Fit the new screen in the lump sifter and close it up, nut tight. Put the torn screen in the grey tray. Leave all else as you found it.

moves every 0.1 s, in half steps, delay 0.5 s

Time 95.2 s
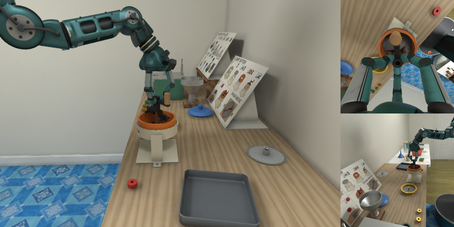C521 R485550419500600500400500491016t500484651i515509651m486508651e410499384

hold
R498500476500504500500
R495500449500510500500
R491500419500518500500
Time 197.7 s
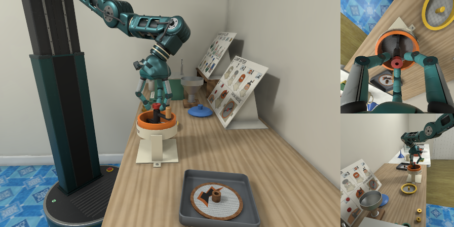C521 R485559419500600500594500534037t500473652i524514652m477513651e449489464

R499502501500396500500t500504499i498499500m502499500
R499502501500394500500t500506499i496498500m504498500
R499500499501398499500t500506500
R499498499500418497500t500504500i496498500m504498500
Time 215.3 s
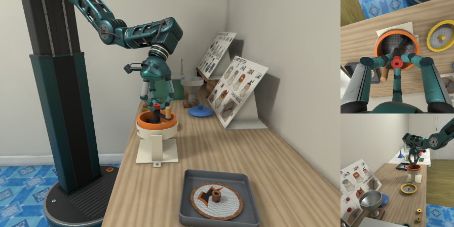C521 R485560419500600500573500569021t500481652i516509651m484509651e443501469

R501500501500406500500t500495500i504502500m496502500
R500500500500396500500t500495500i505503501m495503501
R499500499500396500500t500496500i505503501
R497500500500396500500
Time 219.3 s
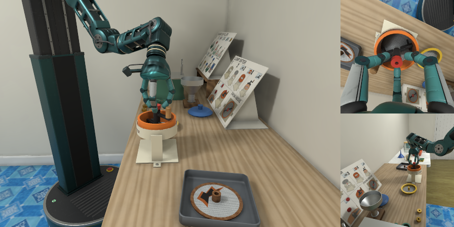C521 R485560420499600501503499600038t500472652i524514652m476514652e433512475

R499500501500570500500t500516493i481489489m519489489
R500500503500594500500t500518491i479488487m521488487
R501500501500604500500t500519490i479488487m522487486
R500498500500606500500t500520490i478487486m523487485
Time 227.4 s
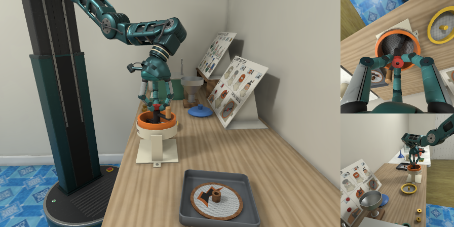C521 R485560419500600500580500560020t500482651i517510651m485509651e445498468

Rt500498499i502501499m499500499
Rm499500499
Rt500495500i504503500m496502499
Rt500494501i504503501m494503500
Ri504502501m494504500
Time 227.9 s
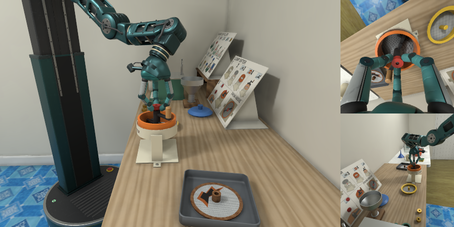C521 R485560419500600500580500560024t500480652i518510652m483510652e445498468

Rt500497501i503502501m496502501
R500500500500496500500i502501501
R500500500500478500500m500500501
R500500500500456500500
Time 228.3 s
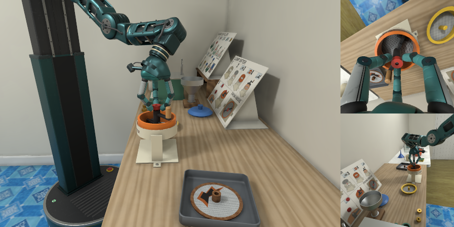C521 R485560420500600500580500560030t500476651i521512651m480511651e445498468

R500500500500428500500
R500500500500406500500
R499500501500394500500
R497500500501394499500t500503500i498499500m502499500
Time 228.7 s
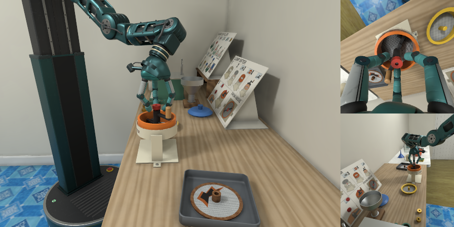C521 R485560420500600500578500562039t500472652i524514652m475514652e445498468

R499500499501394499500t500505500i496498500m504498500
R499500499500398500500
R499500499499416499500t500505500i496498500m504498500
R500500500499442499500t500504500i496498500m504498500
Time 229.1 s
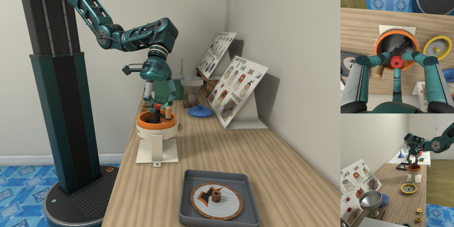C521 R485560420499600501533500595039t500472652i524514652m476514652e439507473

R500500500500484500500t500501500i498499500m502499500
R500500500500524500500t500507497i491495496m509495496
R499500501500558500500t500518491i479488487m521488487
R499500501500578500500t500528484i468481476m532481476
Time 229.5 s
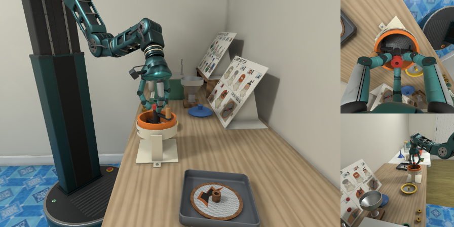C521 R485560420499600501459499591031t500477652i521512652m479512652e429515476

R500500500500588500500t500529482i467481474m533481474
R500498500500590500500
R501498501499590501500i469482476
R501498501499586501500
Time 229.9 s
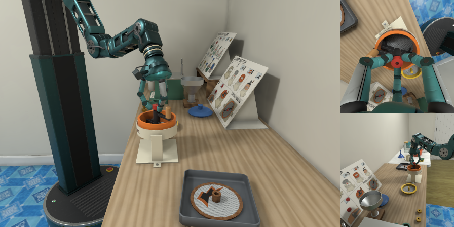C521 R485560419499600500456500590023t500480652i517510652m483510652e427516476

R503498500499572501500
R502498496500554500500i472484478
R500498497500530500500
R500498500500512500500
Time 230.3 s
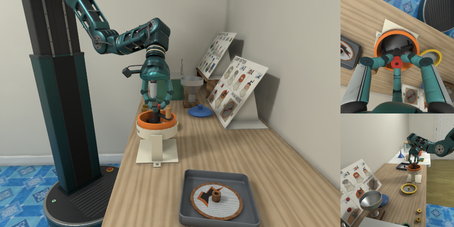C521 R485560419500600501517499599021t500481651i516509650m484509651e433512475

R500498500i469482476m532480474
hold
R500498500500504500500
R500498500500514500500
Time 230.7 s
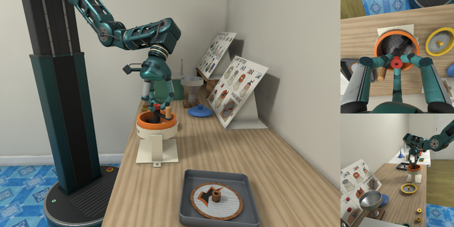C521 R485560420500600500559500581020t500481651i515509650m484509651e441505472

R500498500500524500500
R500498500500536500500
R501498499500544500500i470482477m533480474
R502498496500540500500i472483478m534479474
R500498494500532500500i473484479m533479474
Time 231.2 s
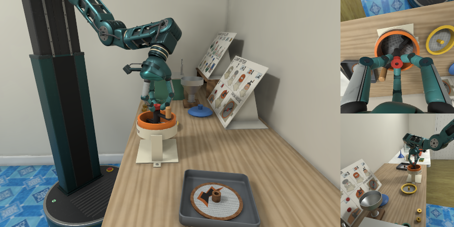C521 R485560419500600500560500580020t500481651i515509650m484509651e441504471

R499498496500520500500m532479474
Rt500530482m532479474
Ri471483477m532479474
Rm532479474
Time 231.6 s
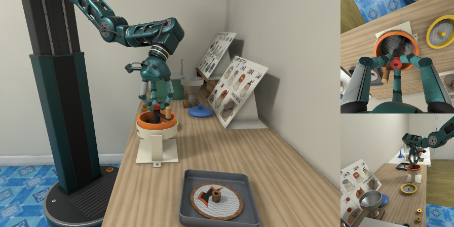C521 R485560420500600500575500566020t500480651i513508650m483510651e444500469

Ri471482478m532479474
Ri471482478m532479474
R499498499i471482478m532479474
Ri471482478m531479474
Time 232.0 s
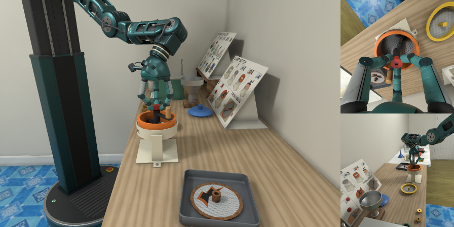C521 R485560420500600500584500554020t500481651i515508650m484509651e446496467

Ri471482478m531478474
Rm531478474
Ri471482478m531478474
Ri471482478m531478474
Rt500515493i484490491m517488490
Rt500499500i499500500m501500500
Ri501500500m499500500
Rt500499500i501500500m499501500
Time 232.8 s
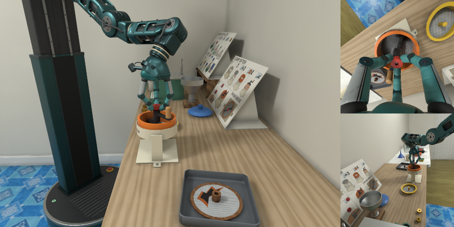C521 R485560420500600500584500554020t500481651i515509650m484509651e446496467

Rt500499499i501500499m499501499
Rt500498499i501501499m499501499
Rt500494500i505503500m496502500
Rt500495501i507504501m495503501
Rt500496502
Rt500498501i503502501
R500496500500496500500
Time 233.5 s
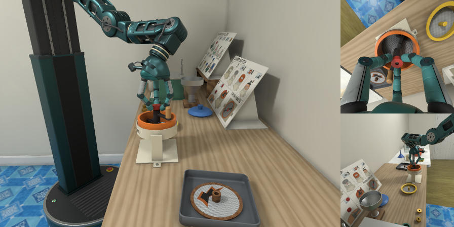C521 R485560419500600500584500554025t500479651i517510651m481511652e446496467

R500490500500488500500
R500482500500478500500i500500501
R499474501500468500500
R499470501500462500500
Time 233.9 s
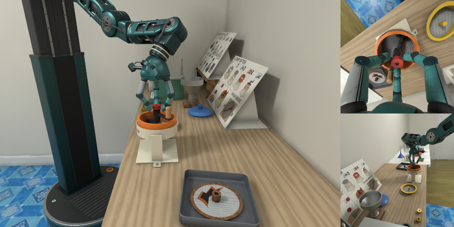C521 R485560419500600500584500554037t500473652i523513651m477513652e446496467

R499468501500460500500
R497462503500460500500t500494501i505503500m494503501
R491454508500460500500t500488501i510506500m490506501
R485442516500460500500t500485500i513507499m487507500
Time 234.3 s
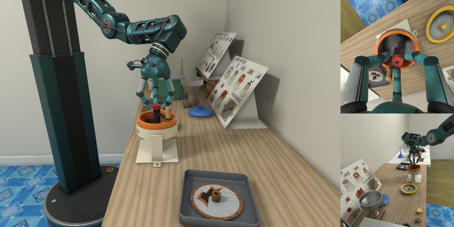C521 R485558419500600500580500561039t500472652i524514652m476514652e445498468

R476428524500462500500i509505500
R473428524501466501500i505503500
R478444520501472501500
R488466511501482501500
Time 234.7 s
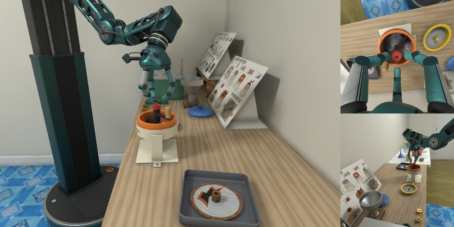C521 R484550420500600500559500581041t500471652i525514653m475514652e441504471

R496486504
R500496500
hold
hold
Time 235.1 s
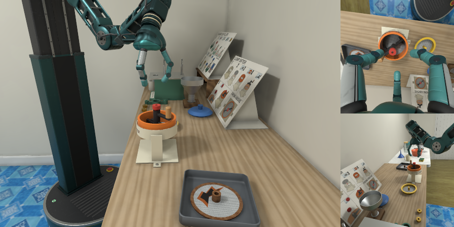C521 R480536424500600500535500594068t500457652i536521653m463521652e438508474

hold
hold
hold
hold
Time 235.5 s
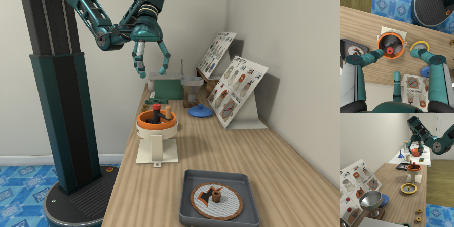C521 R478532425499600500527500596070t500456652i537521653m463522652e437509474

hold
hold
hold
hold
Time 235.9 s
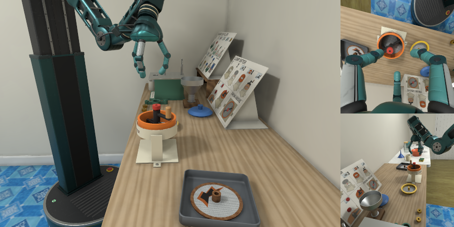C521 R478532425499600500527500596070t500456652i537521653m463522652e437509474

hold
hold
hold
hold
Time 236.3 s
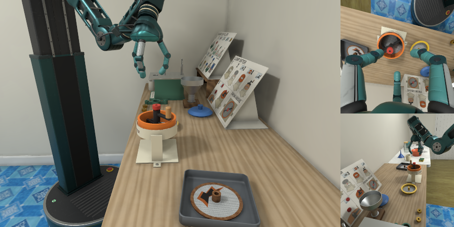C521 R478532425499600500527500596070t500456652i537521653m463522652e437509474

done
